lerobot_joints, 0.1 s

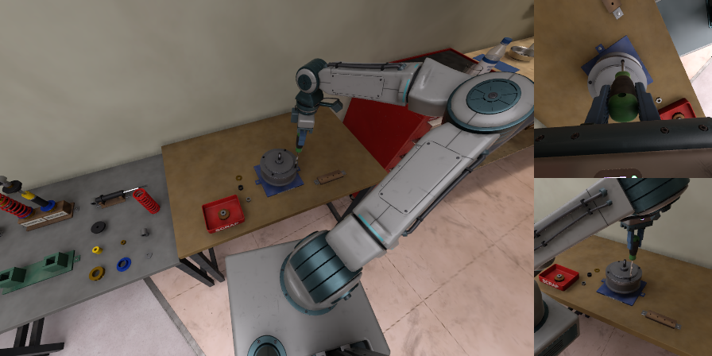R joints 71 53 87 114 -56 74 -35, 486 -99 272, -1 0 -100, -95 32 0, 31. Torso joints 597. Base. Head -12 55. Camera -7 135 797, 55 -12 -82, -22 -98 0
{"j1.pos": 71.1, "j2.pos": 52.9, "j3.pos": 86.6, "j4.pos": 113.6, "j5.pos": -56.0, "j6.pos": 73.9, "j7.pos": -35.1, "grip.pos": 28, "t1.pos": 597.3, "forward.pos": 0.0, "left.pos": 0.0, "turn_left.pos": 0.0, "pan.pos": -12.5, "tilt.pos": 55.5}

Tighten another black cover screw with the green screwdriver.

{"j1.pos": 69.7, "j2.pos": 47.1, "j3.pos": 81.2, "j4.pos": 113.1, "j5.pos": -50.6, "j6.pos": 69.0, "j7.pos": -7.4, "grip.pos": 20, "t1.pos": 596.4, "forward.pos": 0.0, "left.pos": 0.0, "turn_left.pos": 0.0, "pan.pos": -12.4, "tilt.pos": 55.5}
